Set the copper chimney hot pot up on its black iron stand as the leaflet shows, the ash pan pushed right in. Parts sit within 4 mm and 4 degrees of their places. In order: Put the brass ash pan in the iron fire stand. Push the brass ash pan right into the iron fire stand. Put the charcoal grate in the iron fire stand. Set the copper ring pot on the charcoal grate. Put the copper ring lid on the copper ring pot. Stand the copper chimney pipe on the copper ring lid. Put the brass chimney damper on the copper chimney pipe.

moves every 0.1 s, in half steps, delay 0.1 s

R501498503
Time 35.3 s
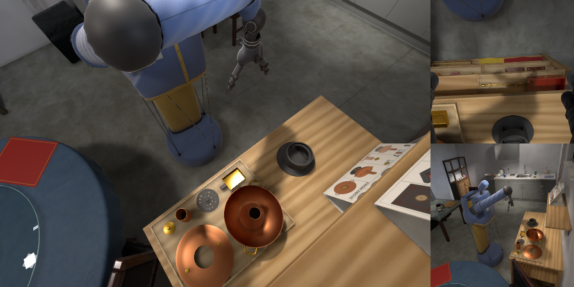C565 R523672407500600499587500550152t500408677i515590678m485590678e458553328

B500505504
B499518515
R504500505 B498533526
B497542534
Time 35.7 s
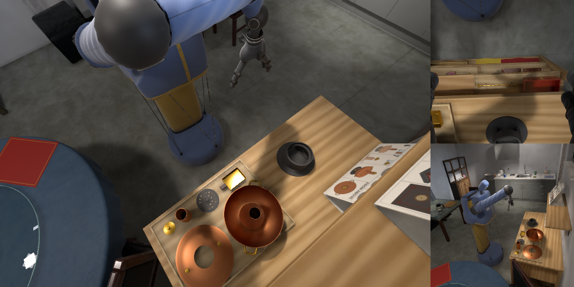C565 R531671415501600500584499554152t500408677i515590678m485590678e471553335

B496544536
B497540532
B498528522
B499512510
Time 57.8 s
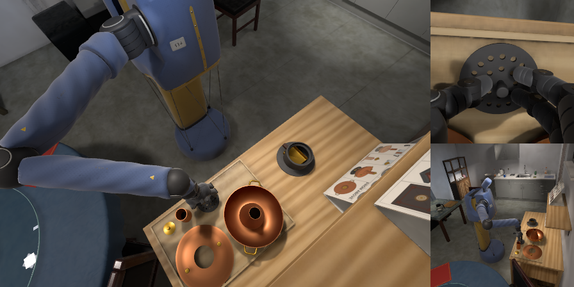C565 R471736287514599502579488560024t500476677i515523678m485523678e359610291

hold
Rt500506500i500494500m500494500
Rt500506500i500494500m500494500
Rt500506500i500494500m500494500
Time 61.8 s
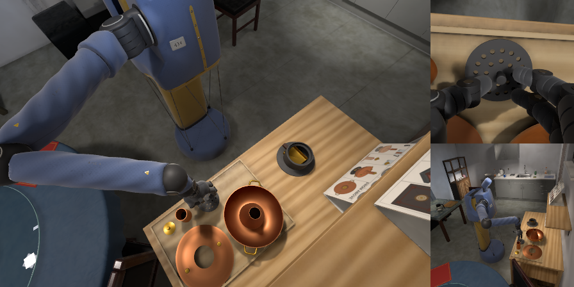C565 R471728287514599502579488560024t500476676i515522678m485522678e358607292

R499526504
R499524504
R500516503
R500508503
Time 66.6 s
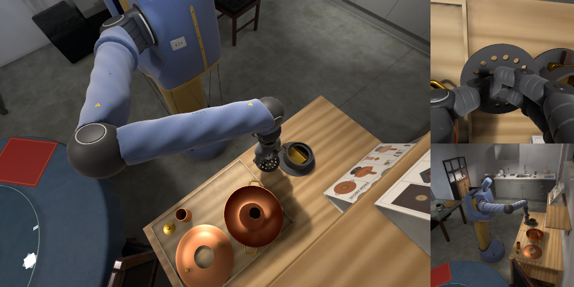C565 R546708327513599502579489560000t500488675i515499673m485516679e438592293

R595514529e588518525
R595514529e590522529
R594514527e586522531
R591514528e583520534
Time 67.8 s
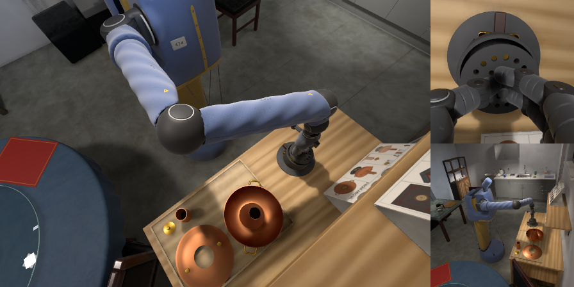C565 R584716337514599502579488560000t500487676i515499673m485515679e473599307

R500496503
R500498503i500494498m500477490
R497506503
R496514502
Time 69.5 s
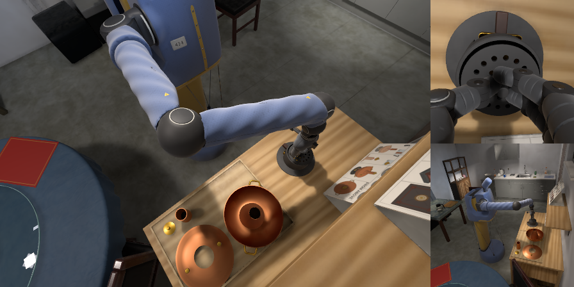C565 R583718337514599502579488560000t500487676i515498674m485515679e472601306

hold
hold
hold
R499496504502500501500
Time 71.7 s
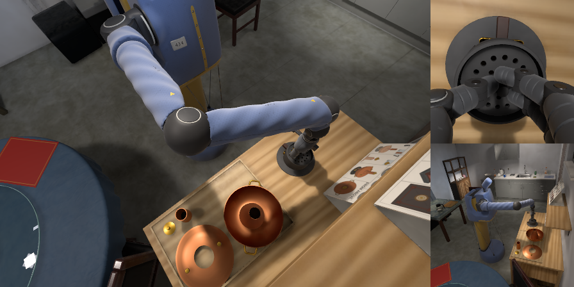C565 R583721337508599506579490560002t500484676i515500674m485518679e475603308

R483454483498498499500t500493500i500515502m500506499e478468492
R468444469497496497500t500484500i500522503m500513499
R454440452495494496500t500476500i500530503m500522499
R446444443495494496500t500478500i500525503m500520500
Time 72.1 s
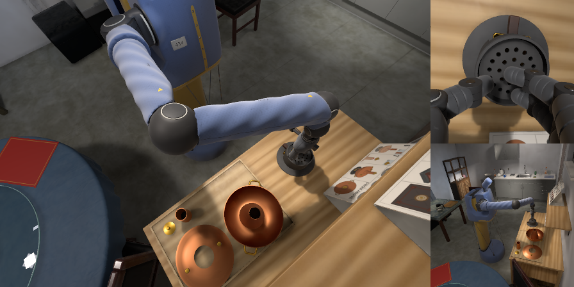C565 R578711332510599504578489562024t500474677i515516676m485526678e469596306

R439450435494492498500t500487500i500521502m500513500
R438456434494492498500t500494500i500513501e423468474
R438460434495492496500i500508500e424470477
R436460433494492495500
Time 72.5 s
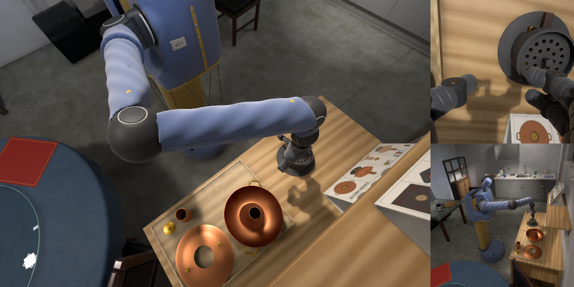C565 R564701317513599501574489567061t500457677i515539678m485542678e452588299

R435464431494492495500
R434468429494490495500
R434474429493490497500e416488483
R434476429494492495500e418488487
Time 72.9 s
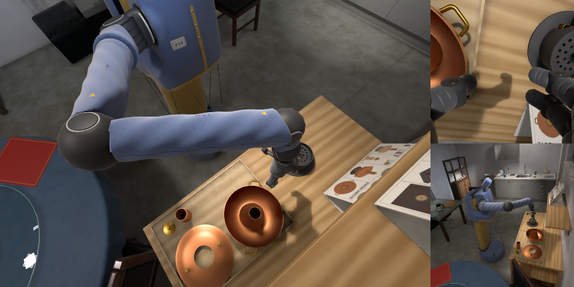C565 R550694301518598498568489572062t500457677i515542678m485542678e432584294

R434480429494492495500e413498486
R430488428494492495500e415506487
R433496427495494496500e419512488
R434502429495494496500e425516491
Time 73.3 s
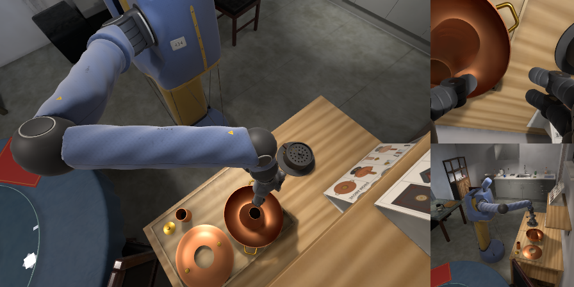C565 R533691282523597495563490577063t500457677i515542678m485542678e408583290

R442510438495494496500e435516494
R450512447497496497500
R466508462
R479506478498500499500
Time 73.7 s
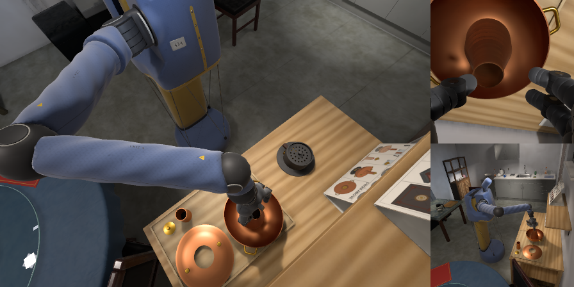C565 R522693270525597494560490580063t500457677i515542678m485542678e398585290

R491502492
hold
hold
hold
R502506501499500502500
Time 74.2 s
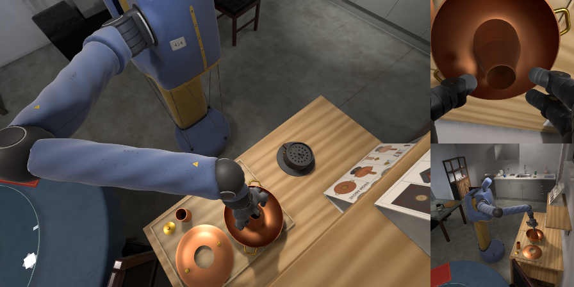C565 R520694268525596493560490580063t500457677i515542678m485542678e394587289

R503516500
R507526498
R507530498
R507528498
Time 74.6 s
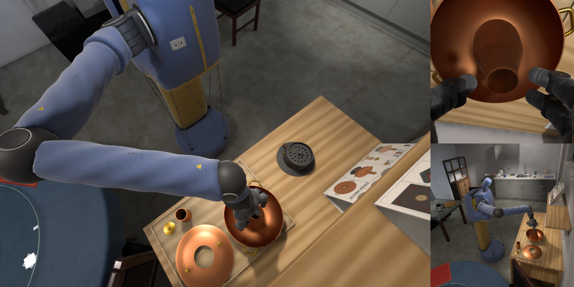C565 R521699267525597493560490580063t500457677i515542678m485542678e397590289

R506522499
R503510503e507506498
hold
hold
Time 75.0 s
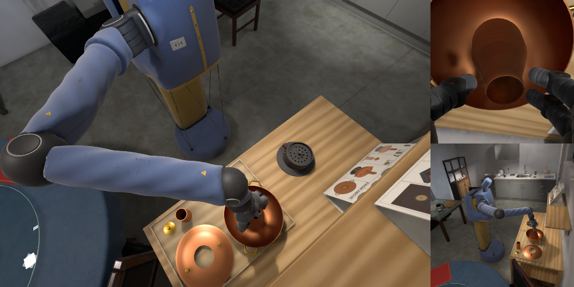C565 R522704266525597493560490580063t500457677i515542678m485542678e398591288

Rt500504500i500496500m500496500
Rt500512500i500488500m500488500
Rt500512500i500488500m500488500
Rt500512500i500488500m500488500
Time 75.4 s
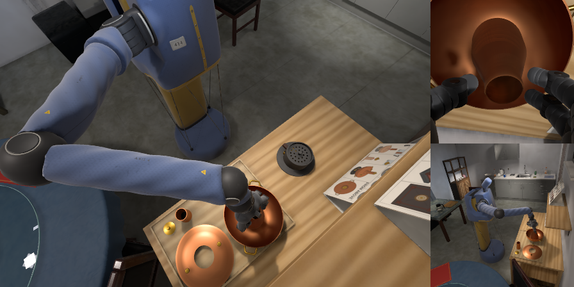C565 R522704267525597493560490580050t500463677i515536678m485536678e398591288

Rt500502500i500498500m500498500
Rt500510497i500493498m500493498
Rt500519493i500487495m500486495
Rt500524491i500483494m500482494
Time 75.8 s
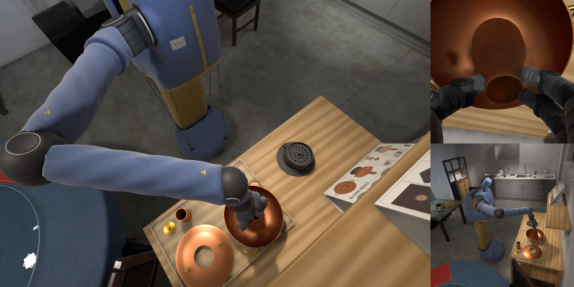C565 R522704267525597493560491580040t500468677i515531678m485531678e398591288

Rt500522492i500484495
R499490504t500523492i500483495m500481495
R499482504
R497470507
R495458509
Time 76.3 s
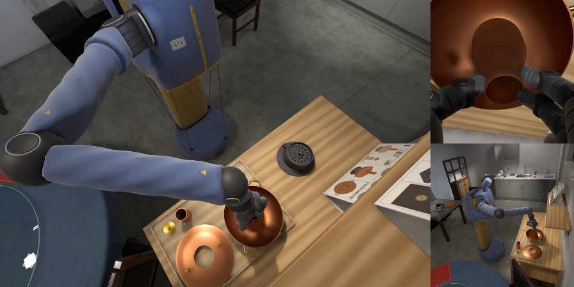C565 R522703267524597493560491580038t500469676i515530677m485530678e398590288

R495458509
R495462506
R497474503
R499484502
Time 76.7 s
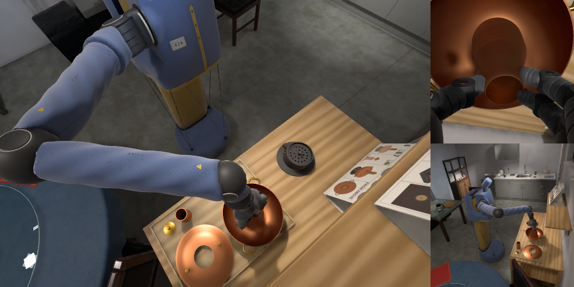C565 R521696268525597493560491580038t500469676i515530677m485530678e395587289

hold
hold
R499490504
hold
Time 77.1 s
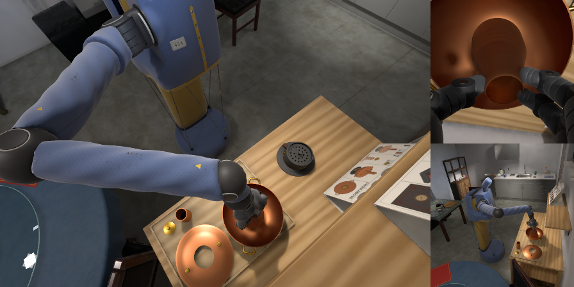C565 R521696268525597493560491580038t500469676i515530677m485530678e395587289

hold
R499490504
hold
hold
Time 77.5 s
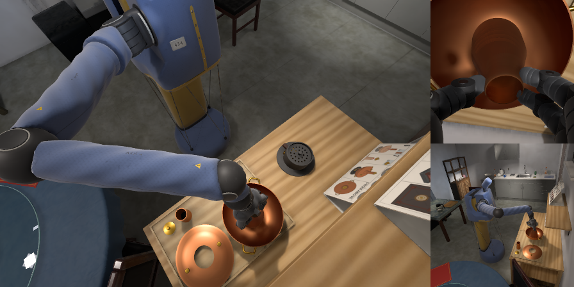C565 R521696268525597493560491580038t500469676i515530677m485530678e395587289

R506486512
R514480521498502499500
R525474533498506499500e526490503
R537470543500510500500e540486504
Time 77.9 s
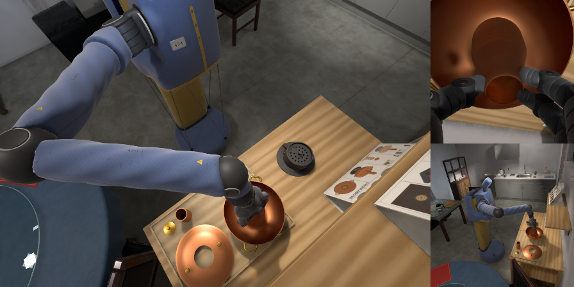C565 R523695270525597492561491579038t500469676i515530677m485530678e396587289

R548466555500514500500e550486505
R555462565500516500500e559484507
R562458573500520500500e569480510
R566454577500526500500e577478513
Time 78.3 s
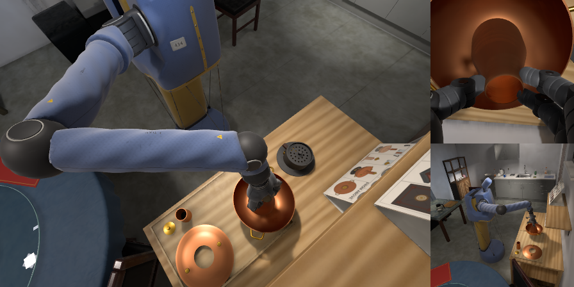C565 R536688284523597489571491570038t500469676i515530677m485530678e411581291

R566454577500528500500e581478517
R568456578501528498500e588476522
R568458578501530498500e592478526
R567462580500530500500e595460539
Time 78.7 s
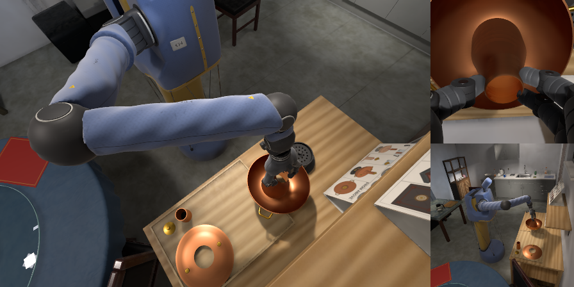C565 R549681299521597485583491554038t500469676i515530677m485530678e425577295

R568468581500528500500e599448550
R570470582500528500500e599458552
R570478582501528498500e600456561
R569488580501526498500e599466562
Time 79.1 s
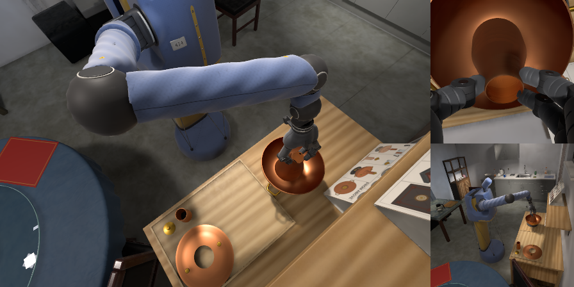C565 R565676316517597481594491534038t500469676i515530678m485530678e447567305

R566492574500520500500e590492550
R558500568500516500500e581508543
R549504558498514499500e567496544
R536504547498510499500e553482546
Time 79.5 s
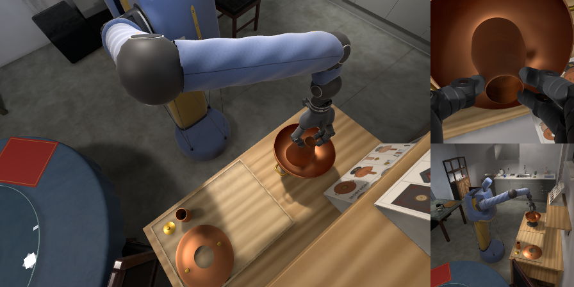C565 R579677331513597478598491519038t500469676i515530677m485530678e467563317

R523500535e536488532
R514496521501502498500e521500515
R507494511e512506504
Re506506502
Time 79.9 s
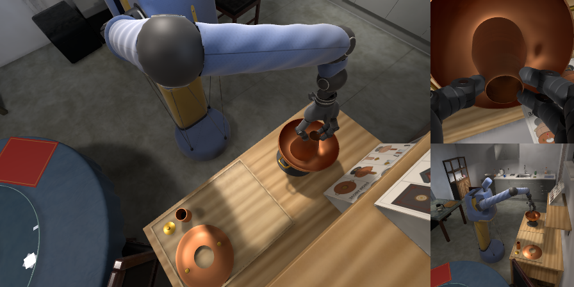C565 R584679337513597478598490515038t500469676i515530677m485530678e476560325

hold
R499490504498500499500
hold
hold
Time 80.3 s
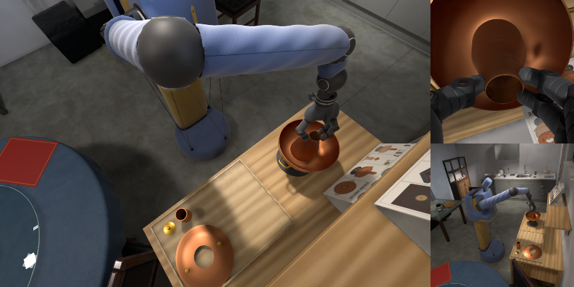C565 R584679337513597477598490515038t500469676i515530677m485530678e476560325

R500498503m500481493
R499508502
R499514502502498501500
R500514503
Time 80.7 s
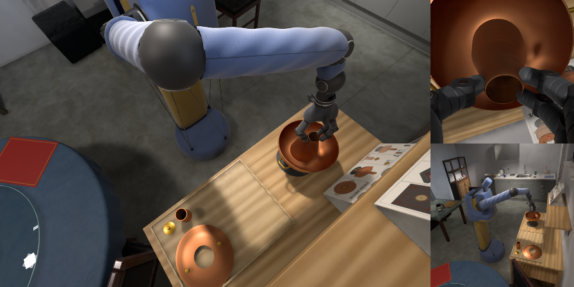C565 R584682336513597478598490515038t500469676i515529677m485530678e476561324

R499512504
R498512506e507514498
R499510504e507512498
R499508504e507514498
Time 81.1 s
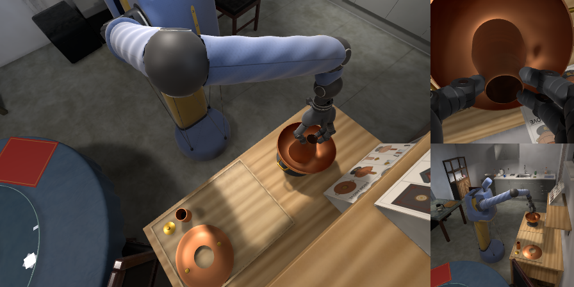C565 R584687336513597478598491515038t500469676i515529677m485530678e477565323

R500506503e505512497
R499504504e504510498
R499498504e504508498
Re504508498
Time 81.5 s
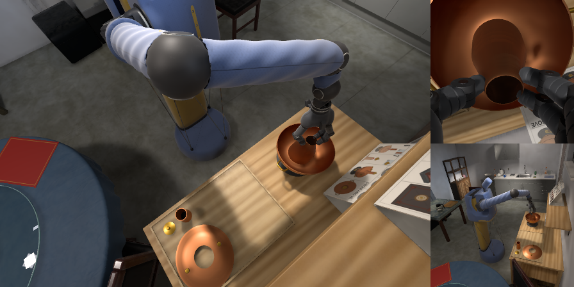C565 R584689336513597478598490515038t500469676i515530677m485530678e478566323

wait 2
R499504504t500518494i500487496m500486496
Rt500508499i500499501m500496500
Rt500473505i500533504m500520503
Rt500434495i500563496m500566494
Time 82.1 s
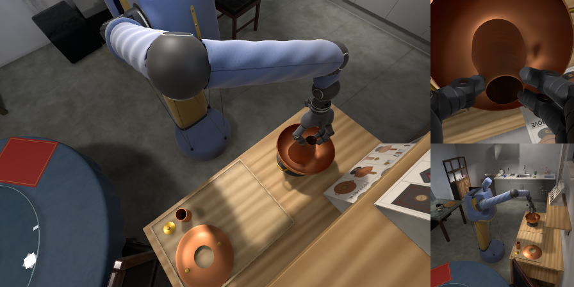C565 R584689336513597478598490515044t500467677i515534679m485533679e478566322

Rt500417482i500572488m500580485
Ri500560480m500567480
Rt500467482
Rt500488491i500519489m500515491
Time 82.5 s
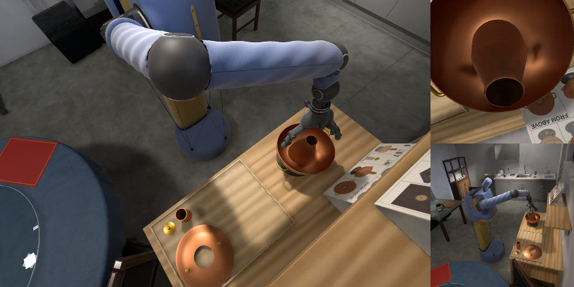C565 R584690336513597478598490515152t500386661i515610665m485613664e478567322

Rm500506496
hold
Rt500499498
R497496500t500505505i500495503m500494503
